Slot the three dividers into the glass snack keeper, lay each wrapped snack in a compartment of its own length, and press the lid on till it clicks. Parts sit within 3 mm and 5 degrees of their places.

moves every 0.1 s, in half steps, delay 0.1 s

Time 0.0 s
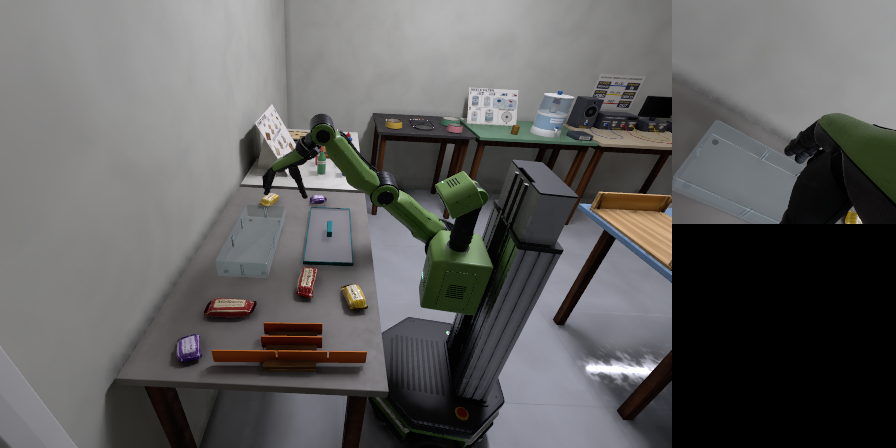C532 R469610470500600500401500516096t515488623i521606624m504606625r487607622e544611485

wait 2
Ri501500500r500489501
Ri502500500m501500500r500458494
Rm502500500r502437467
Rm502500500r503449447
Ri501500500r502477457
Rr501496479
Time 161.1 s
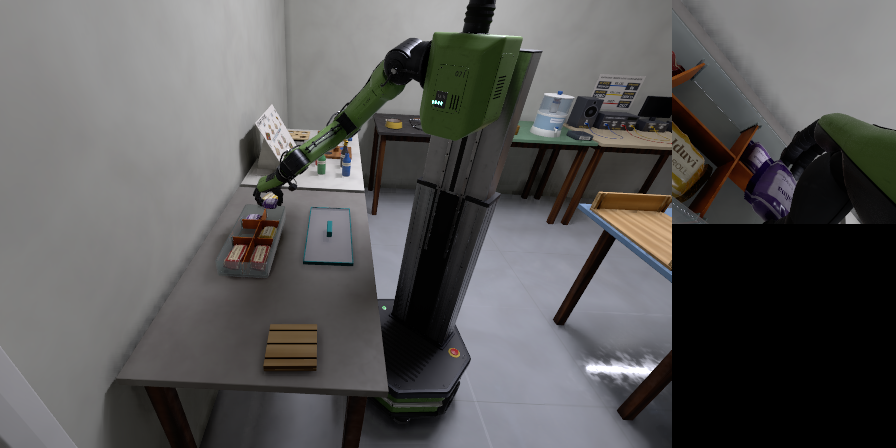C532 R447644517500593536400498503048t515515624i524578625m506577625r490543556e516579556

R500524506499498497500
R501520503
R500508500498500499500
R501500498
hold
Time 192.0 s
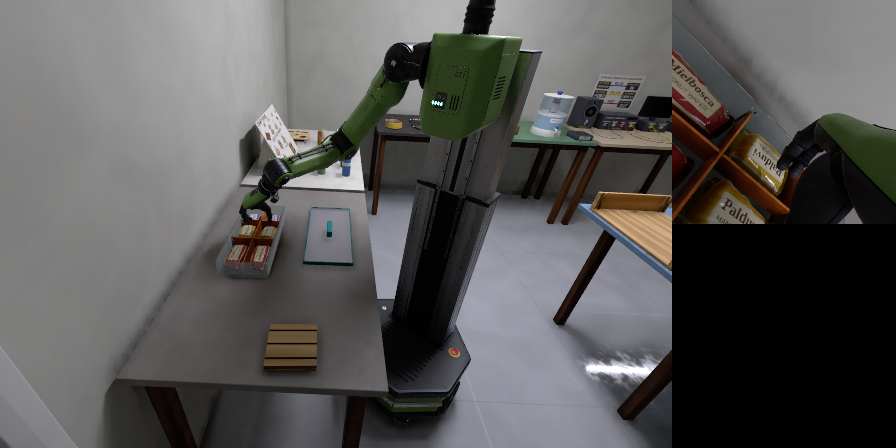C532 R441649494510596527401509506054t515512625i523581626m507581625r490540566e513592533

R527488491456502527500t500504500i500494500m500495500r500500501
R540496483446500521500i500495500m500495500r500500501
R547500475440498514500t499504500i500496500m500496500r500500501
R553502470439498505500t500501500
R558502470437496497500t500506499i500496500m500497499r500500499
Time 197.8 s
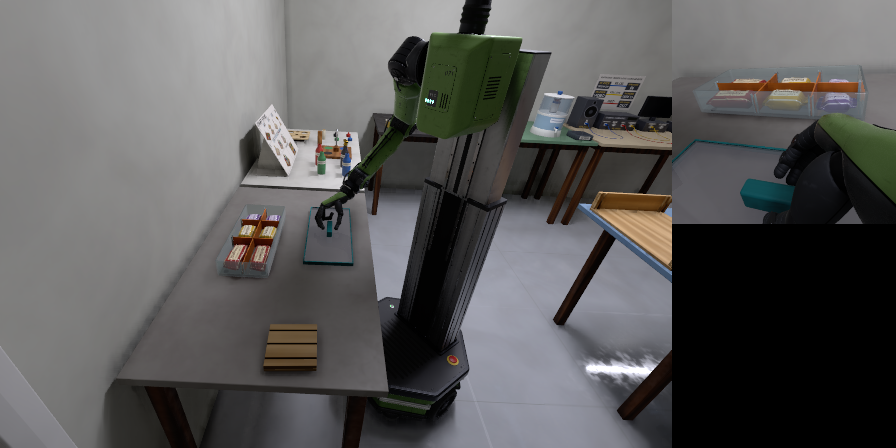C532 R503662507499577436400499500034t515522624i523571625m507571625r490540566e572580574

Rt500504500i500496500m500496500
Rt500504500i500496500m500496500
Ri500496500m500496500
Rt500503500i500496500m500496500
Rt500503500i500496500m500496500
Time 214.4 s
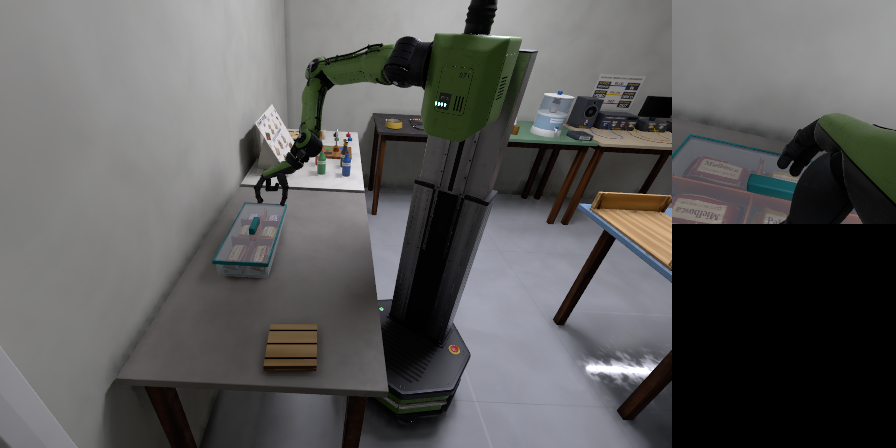C532 R454626488493593463402499518060t515509624i524584625m506585625r490541566e491539560

hold
hold
hold
hold
hold
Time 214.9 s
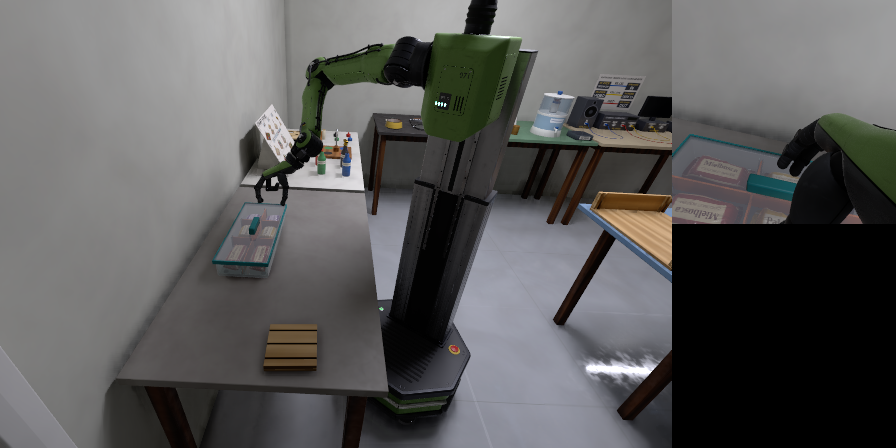C532 R454626488492593464402499518060t515509624i524584625m506585625r490541566e491539560

hold
hold
hold
hold
hold
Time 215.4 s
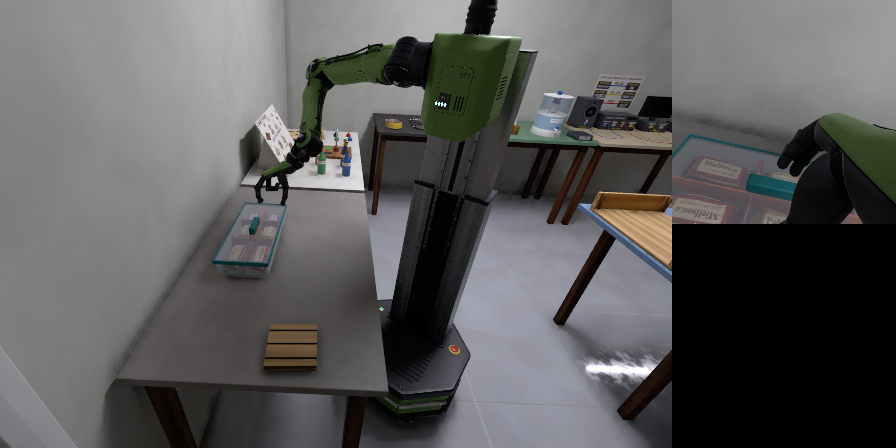C532 R454626488492593464402499518060t515509624i524584625m506585625r490541566e491539560

done
